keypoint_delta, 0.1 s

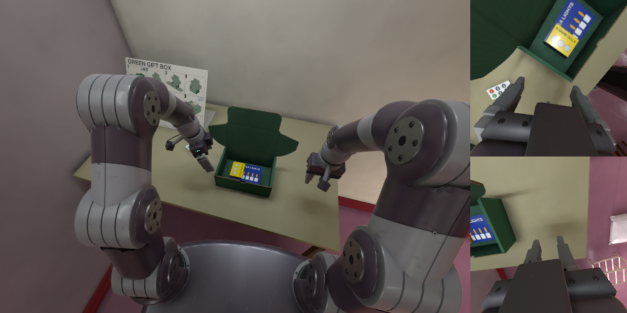R 268 572 334, 2 100 8, 97 0 -24, 34. L -100 589 441, 24 97 3, 15 0 -99, 94. Base. Head 6 53. Camera 715, 0 80 60, 100 0 0

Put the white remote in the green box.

R500500500 L465509519516499512477501502 B500500500
